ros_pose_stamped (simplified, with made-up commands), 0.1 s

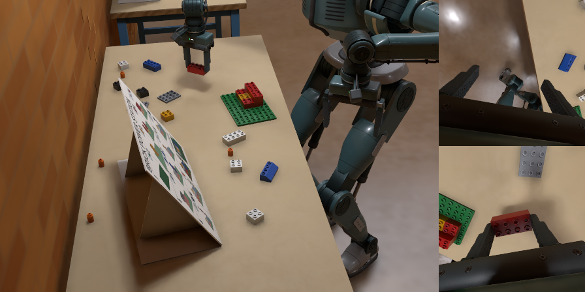R 376 -306 90, 0 0 -100, 43 -90 0, 62. L 370 379 199, 0 1 -100, 51 -86 -1, 110. Base. Camera 1271 1176 977, -45 -69 -58, -82 57 -4
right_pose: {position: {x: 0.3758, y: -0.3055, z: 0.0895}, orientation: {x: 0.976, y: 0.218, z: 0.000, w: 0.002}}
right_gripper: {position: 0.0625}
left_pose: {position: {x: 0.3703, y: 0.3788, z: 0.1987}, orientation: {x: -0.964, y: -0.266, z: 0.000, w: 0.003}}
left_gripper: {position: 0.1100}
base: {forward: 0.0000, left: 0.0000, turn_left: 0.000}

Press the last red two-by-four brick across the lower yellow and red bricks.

right_pose: {position: {x: 0.3615, y: -0.2533, z: 0.0937}, orientation: {x: 0.995, y: 0.101, z: 0.002, w: 0.001}}
right_gripper: {position: 0.0541}
left_pose: {position: {x: 0.3705, y: 0.3788, z: 0.1991}, orientation: {x: -0.964, y: -0.266, z: 0.000, w: 0.003}}
base: {forward: -0.0002, left: 0.0000, turn_left: 0.000}
